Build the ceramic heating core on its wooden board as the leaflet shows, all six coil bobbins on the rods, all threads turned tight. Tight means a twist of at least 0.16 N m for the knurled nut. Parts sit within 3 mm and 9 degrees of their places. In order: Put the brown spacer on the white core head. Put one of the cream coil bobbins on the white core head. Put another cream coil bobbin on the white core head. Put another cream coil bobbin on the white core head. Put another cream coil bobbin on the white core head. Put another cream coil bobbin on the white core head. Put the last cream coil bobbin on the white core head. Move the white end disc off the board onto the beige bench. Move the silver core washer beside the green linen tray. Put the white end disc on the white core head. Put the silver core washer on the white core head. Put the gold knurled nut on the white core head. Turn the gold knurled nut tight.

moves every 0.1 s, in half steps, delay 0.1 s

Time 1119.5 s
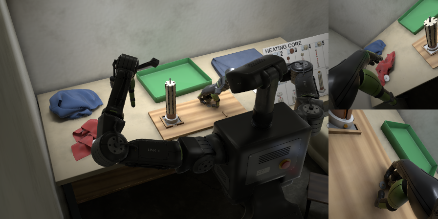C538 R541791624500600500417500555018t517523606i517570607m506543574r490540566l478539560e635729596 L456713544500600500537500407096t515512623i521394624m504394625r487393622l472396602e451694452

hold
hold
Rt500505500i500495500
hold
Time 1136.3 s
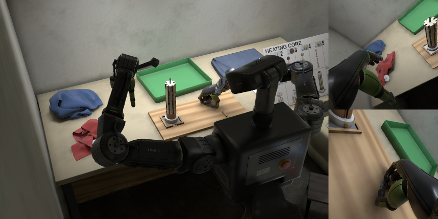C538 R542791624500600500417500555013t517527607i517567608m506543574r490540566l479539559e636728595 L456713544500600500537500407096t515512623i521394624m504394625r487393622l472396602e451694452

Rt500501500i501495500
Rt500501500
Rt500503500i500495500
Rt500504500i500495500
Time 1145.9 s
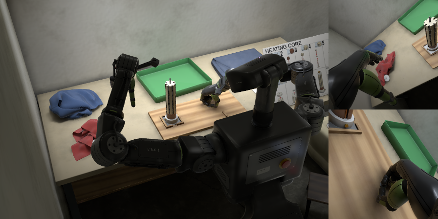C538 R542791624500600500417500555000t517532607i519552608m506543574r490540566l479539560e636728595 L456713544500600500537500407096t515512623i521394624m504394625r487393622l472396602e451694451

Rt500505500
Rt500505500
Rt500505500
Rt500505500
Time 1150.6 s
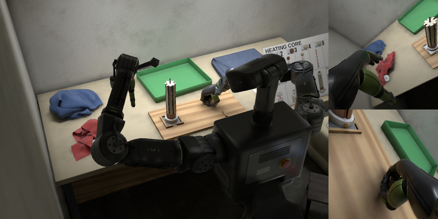C538 R542791624500600500417500555000t518538606i519550607m507543569r491540562l479539556e636728595 L456713544500600500537500407096t515512623i521394624m504394625r487393622l472396602e451694451

R503486500t500498500i499504500m499500500r499500500l500500501
R503472500t499493500i498513501m500500502r500500502l500500503
R502464497t499489500i497519501m500500505r500501504
R502462497t500488501i498516500m500500505l500500503
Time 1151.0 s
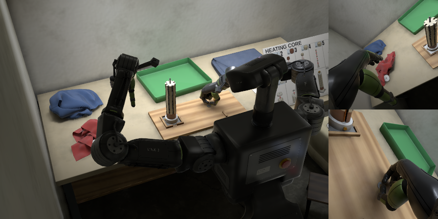C538 R542788624500600500417500555001t517534606i518557608m506543570r490540562l479539557e636727595 L456713544500600500537500407096t515512623i521394624m504394625r487393622l472396602e451694451

R503462500t500491502m500500502r500500502
R503468500t500496501m500500501r499500502
R503480500i500501500m500500501
Rr500500501
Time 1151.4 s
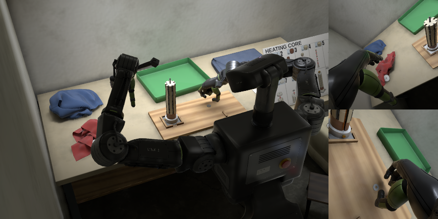C538 R542780624500600500417500555018t517524607i517570607m506543574r490540566l479539559e637724595 L456713543500600500537500407096t515512623i521394624m504394625r487393622l472396602e451694451

hold
hold
R501516498
R501534498
R503540500e496516502
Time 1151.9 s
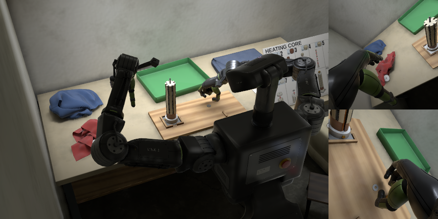C538 R542782624500600500417500555018t517524607i517570607m506543574r490540566l479539559e636725595 L456713543500600500537500407096t515512623i521394624m504394625r487393622l472396602e451694451

R503538500e499512502
R501528498
R502520497
R501506498
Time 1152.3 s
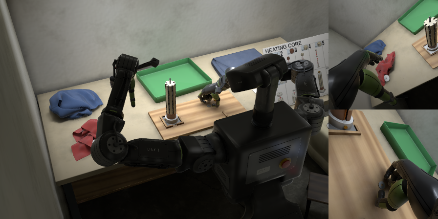C538 R542791624500600500417500555018t517524607i517570607m506543574r490540566l479539559e636728595 L456713544500600500537500407096t515512623i521394624m504394625r487393622l472396602e451694451

hold
R503498500
hold
Rt501505499i501495500
hold
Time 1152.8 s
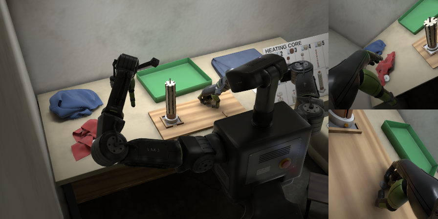C538 R542791624500600500417500555017t517525607i517569607m506543574r490540566l479539559e636728595 L456713544500600500537500407096t515512623i521394624m504394625r487393622l472396602e451694451

hold
Rt500502500i500495500
Ri500495500
Rt500501500
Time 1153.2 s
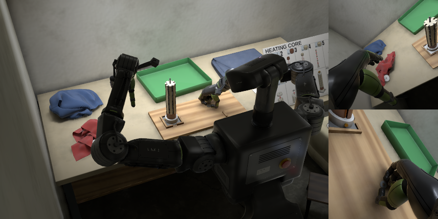C538 R542791624500600500417500555009t518529606i518563608m506543574r490540566l479539559e636728595 L456713544500600500537500407096t515512623i521394624m504394625r487393622l472396602e451694451

Rt500503500i501495500
Rt500504500i501495500
Rt500504500
Rt500504500i500495500
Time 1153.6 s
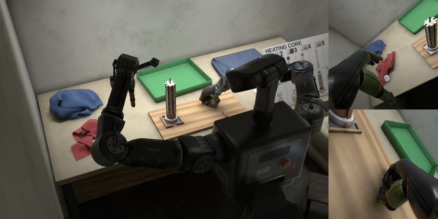C538 R542791624500600500417500555003t518533606i519557608m506543574r490540566l479539559e636728595 L456713544500600500537500407096t515512623i521394624m504394625r487393622l472396602e451694451

Rt500503500i500495500
Rt500503500i500495500
Rt500503500
Rt500501499i500498499m500500499r500500499
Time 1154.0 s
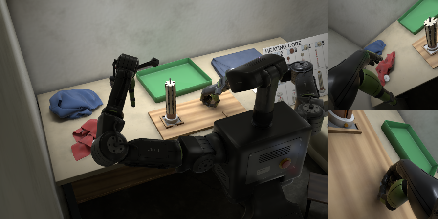C538 R542791624500600500417500555000t518537606i519552608m506543574r490540566l479539559e636728595 L456713544500600500537500407096t515512623i521394624m504394625r487393622l472396602e451694451

Rt500503498i501496498m500500497r500500497l500500498
Rt500503498i501496498l501500497
Rm500500497r500500497
Rt500501500i500499500m500500497r500500497l501500497
Rt500501500i500499500m500500497r500500497
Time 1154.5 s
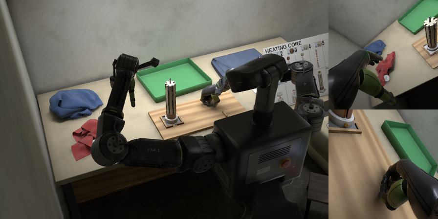C538 R542791624500600500417500555000t518538605i520550607m506543571r490540563l479539557e636728595 L456713544500600500537500407096t515512623i521394624m504394625r487393622l472396602e451694451

R501496498
R501486498t500498501i499504500m499500500r499500500l500500501
R503472500t500492502i498513501m500500502r500500502l500500503
R503464500t499487501i497519500m500500505
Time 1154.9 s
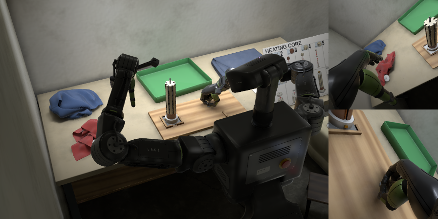C538 R542790624500600500417500555000t517537606i519552607m506543569r490540561l479539555e636728595 L456713544500600500537500407096t515512623i521394624m504394625r487393622l472396602e451694451

R504462498t500488500i498516500m500500505r500500502l500500503
R503464500t500492500m500500502r500500502
R503468500t500497500m500500501l500500502
R501480498r500500502
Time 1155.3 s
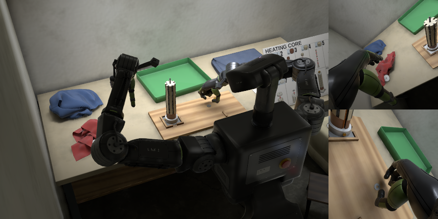C538 R542781624500600500417500555018t517524607i517570607m506543573r490540564l479539559e637724595 L456713543500600500537500407096t515512623i521394624m504394625r487393622l472396602e451694451

hold
R501498498
R503498500
R503500500
R503514500
R503530500
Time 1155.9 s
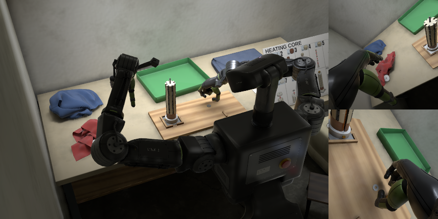C538 R542781624500600500417500555018t517524607i517570607m506543574r490540566l479539560e636725595 L456713544500600500537500407096t515512623i521394624m504394625r487393622l472396602e451694451

R503538500e497510500
R503536500e496512502
R503528500
R503518500
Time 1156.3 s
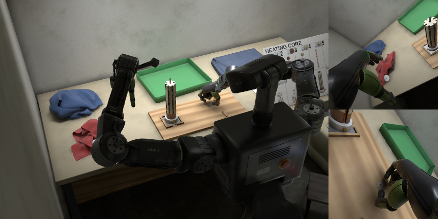C538 R542789624500600500417500555018t517524607i517570607m506543574r490540566l479539560e636728595 L456713543500600500537500407096t515512623i521394624m504394625r487393622l472396602e451693451

R501508498
R501500498
hold
hold
